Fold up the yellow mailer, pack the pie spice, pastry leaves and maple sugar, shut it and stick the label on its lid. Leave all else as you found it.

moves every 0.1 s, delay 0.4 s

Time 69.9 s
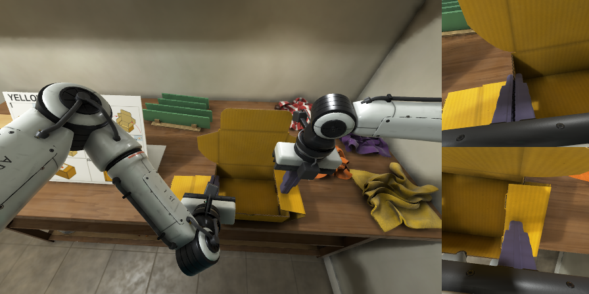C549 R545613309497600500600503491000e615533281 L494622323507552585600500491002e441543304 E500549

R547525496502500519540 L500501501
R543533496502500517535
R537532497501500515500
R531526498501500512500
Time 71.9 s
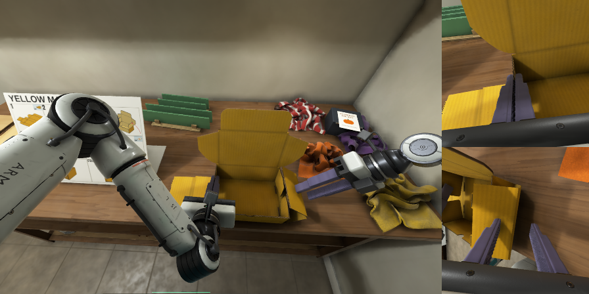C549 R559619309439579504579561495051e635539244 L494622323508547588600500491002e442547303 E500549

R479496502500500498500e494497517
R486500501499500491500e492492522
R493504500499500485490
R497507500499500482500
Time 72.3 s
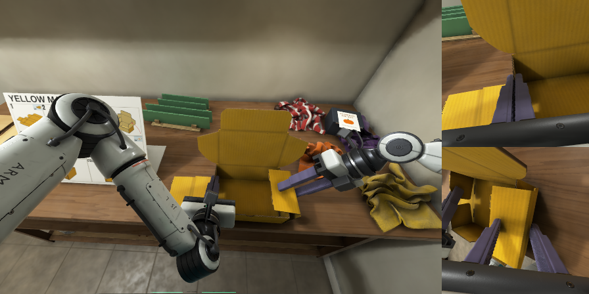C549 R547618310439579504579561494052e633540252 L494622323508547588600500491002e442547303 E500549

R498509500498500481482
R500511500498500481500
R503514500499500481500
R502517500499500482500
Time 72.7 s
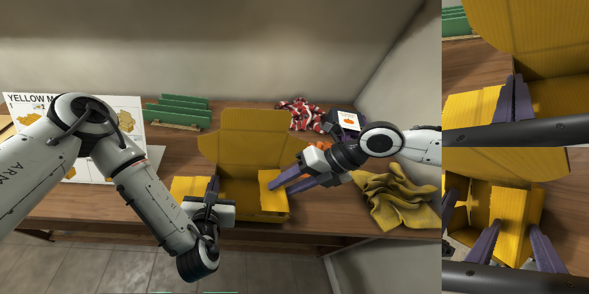C549 R542618310453588503588547494052e629537261 L494621323508547588600500491002e442547303 E500549

R503521500498500482497
R503524500498500483500
R503523499498500485500
R503515500499501491500
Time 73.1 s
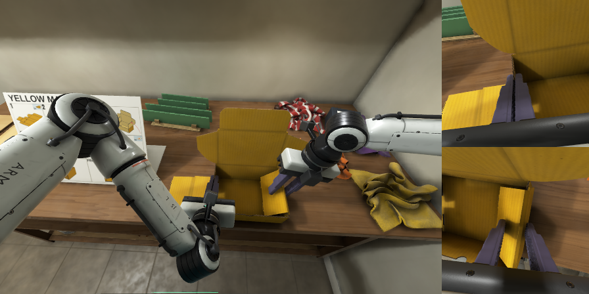C549 R543622311481598502598519493034e621534275 L494622323507547588600500492002e442547304 E500549

R502508499500501497490
R502504499500500499490
R502502499499500498490
R504501499499500497490
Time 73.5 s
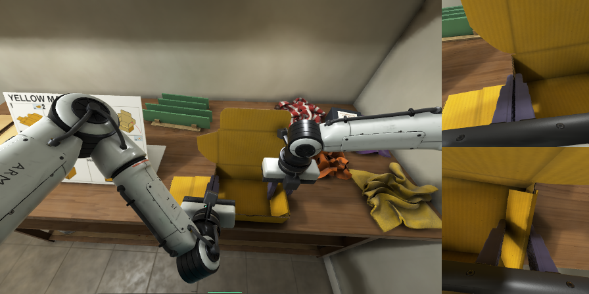C549 R544630311505600500600495493034e607534288 L494622323507546588600500492002e442547303 E500549

R506501499499500498490
R507501499
R508501499
hold
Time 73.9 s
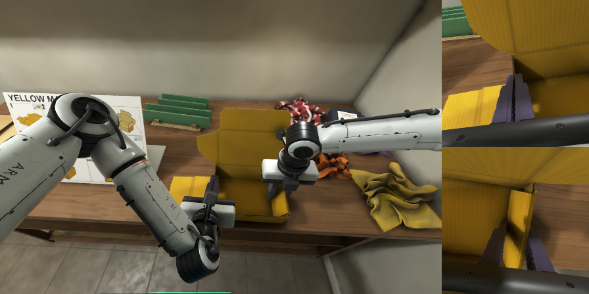C549 R544630311505600500600495493028e607535289 L494621323507547588600500492002e442547303 E500549

R505501500
R504501500499501498490
R503501500500501497490
R502501500500500497490
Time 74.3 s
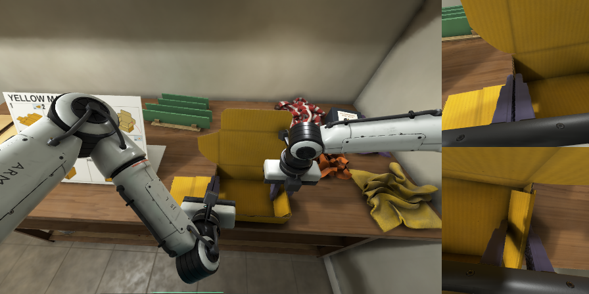C549 R545630310505600500600495493027e608535288 L495622323508547588600499491002e442547303 E500549

R502501501500500498490
R501502500499500498491
R500502500499500497494
R499501500500500497494
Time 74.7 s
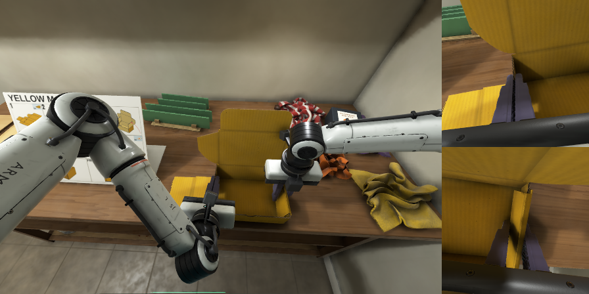C549 R546630310505600500600495493018e608535287 L494622323509547588600499491002e442547303 E500549

R499501500500501497495e492497506
R499502500499501497495e493497506
R499502500499500497495e493498506
hold
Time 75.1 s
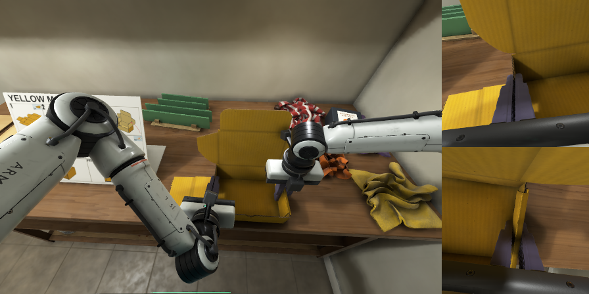C549 R547630310505600500600495493010e609535287 L494622323508547588600499491002e441547303 E500549

hold
R501501498499500493500
R502500497499500490500
R503502497499500486500
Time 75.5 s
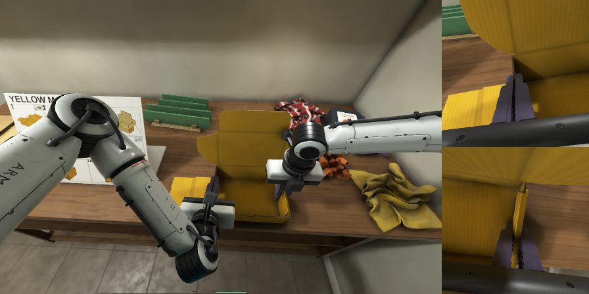C549 R547631310504600500600496493009e609535287 L494623323508547588600499491002e441548303 E500549

R504505497499500483500
R503506498499499486494
R502507498499499491492
R501508498499500493492
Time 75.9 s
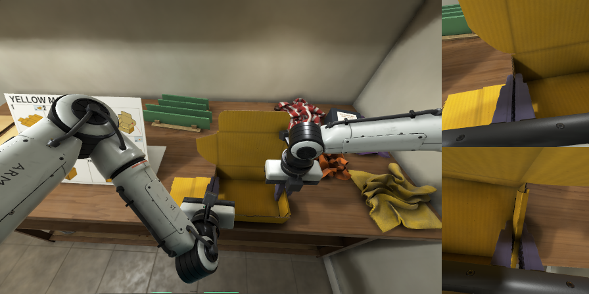C549 R547630310508600500599492494011e608534288 L494623323509547588600498491002e441548303 E500549

R501508498499500493491
R501506498499500494491
R500506498499500494517
hold
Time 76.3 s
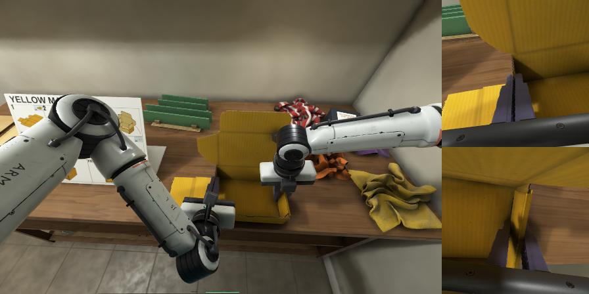C549 R548632310517599499598483494017e602534292 L494623323508547588600499491002e442548303 E500549

hold
hold
R501499500500500499500
R499486501500499506500
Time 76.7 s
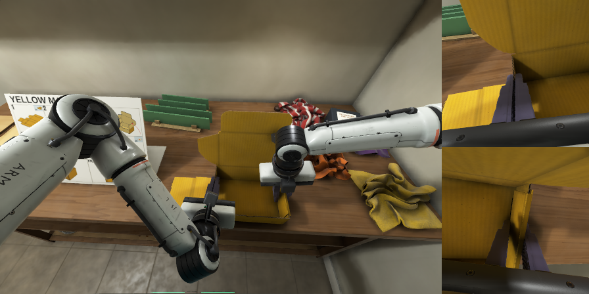C549 R548632310518598499598482494022e601535292 L494623323508547588600500491002e442547303 E500549

R496473501501499512500
R497477501501500510500
R499492500
R500500500499500500497
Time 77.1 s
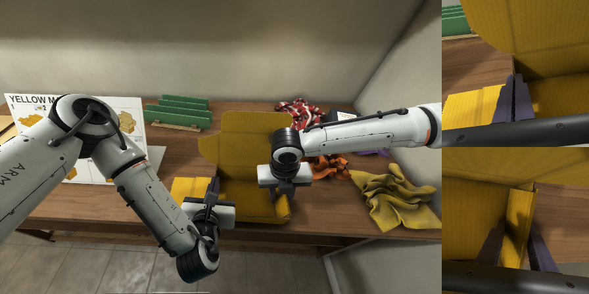C549 R548631309518598499598482494035e602534292 L494623322509547588600499491002e442547303 E500549

hold
R501500500500500500500
hold
hold
